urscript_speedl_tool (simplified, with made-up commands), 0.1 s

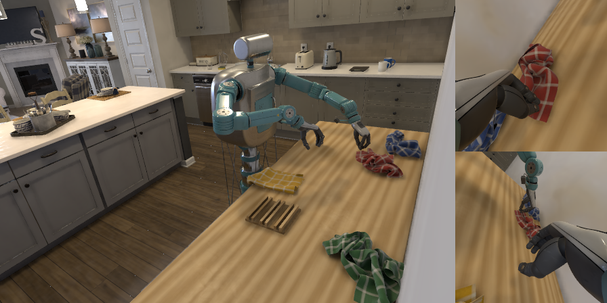R 338 597 1241, 16 98 -11, 95 -12 28, 34, tips 15 23 124, 21 72 125, 4 71 125. L 638 715 1406, 2 100 -2, -49 3 87, 0, tips 14 -40 124, 22 -51 126, 4 -50 125. Base. Camera 1616, -5 43 90, 99 11 0

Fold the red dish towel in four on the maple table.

right: speedl(in_tool([0.000, 0.000, 0.000, 0.00, 0.00, 0.00]), a=5)
right: rq_move(164)
right: set_thumb([0.000, 0.000, 0.000])
right: set_index([0.000, 0.000, 0.000])
right: set_middle([0.000, 0.000, 0.000])
left: speedl(in_tool([0.007, 0.001, 0.012, -0.06, 0.01, 0.00]), a=5)
left: rq_move(170)
left: set_thumb([0.005, 0.075, -0.002])
left: set_index([-0.002, -0.073, -0.004])
left: set_middle([0.000, -0.050, -0.004])
set_base([0.000, 0.000, 0.00])
